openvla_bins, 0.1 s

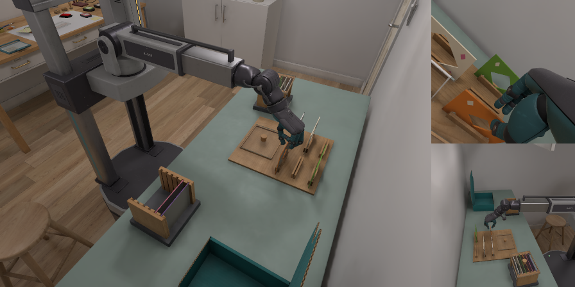R 251 -2 921, -5 80 60, 87 34 -36, 16, tips 15 32 122, 23 64 123, 6 63 123, -8 32 78, -19 32 71. Base. Camera 747, 0 -73 -69

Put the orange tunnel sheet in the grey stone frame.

128 129 129 128 128 128 17 128 128 128 128 128 128 128 127 128 128 128 128 128 128 128 128 128 128
